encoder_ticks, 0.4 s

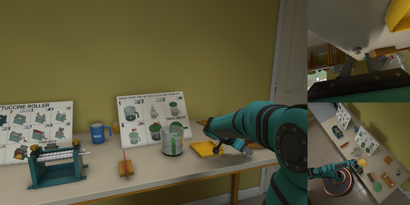R joints 32 -22 136 -59 63 100, 302 -350 36, -21 -77 -61, 97 -26 0, 38. Base. Camera -170 430 472, 84 -49 -23, -51 -86 -3
2411,1794,3591,1382,2767,3185,38,0,0,2048

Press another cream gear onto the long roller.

2426,1801,3599,1371,2746,3192,38,0,0,2048
